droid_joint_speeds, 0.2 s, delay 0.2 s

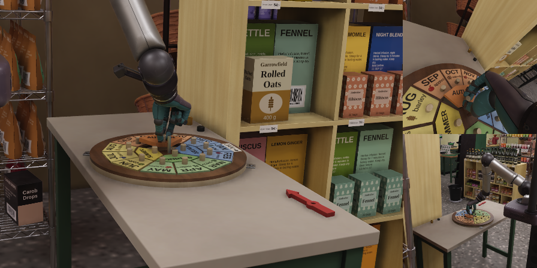R joints -17 59 -31 108 -70 -59 45, 523 67 56, 0 17 -99, 72 68 12, 6, tips 16 31 124, 23 52 125, 7 51 125, -10 43 56, -22 42 51. Torso joints 689. Base. Camera 0 -1224 437, 42 87 -26, 90 -42 5

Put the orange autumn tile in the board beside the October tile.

[0.04, 0.07, -0.01, -0.11, -0.14, -0.15, -0.20, 1.00, 0.000, 0.000, 0.000, 0.000, 0.000, 0.000, 0.000, 0.000, 0.000, 0.000, 0.000, 0.000, 0.000, 0.000, 0.000, 0.000, 0.000, 0.000, 0.00]
